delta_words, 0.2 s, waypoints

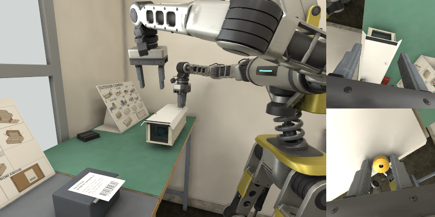R 110 204 964, -1 100 1, 63 0 77, 32. L -37 54 580, 9 95 30, -96 0 29, 60. Base. Camera 368, 0 23 97, 100 -2 0

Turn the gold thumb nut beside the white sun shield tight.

R right 0 ccw 27 L right 0 B500500500
